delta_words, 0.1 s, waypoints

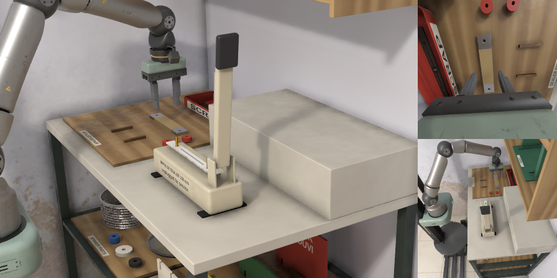R -138 571 1785, 0 100 0, -88 0 -47, 49. Base. Camera 645, -1 36 93, 100 4 0

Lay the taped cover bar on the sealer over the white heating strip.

R down 2 tipaway 1 B500500500
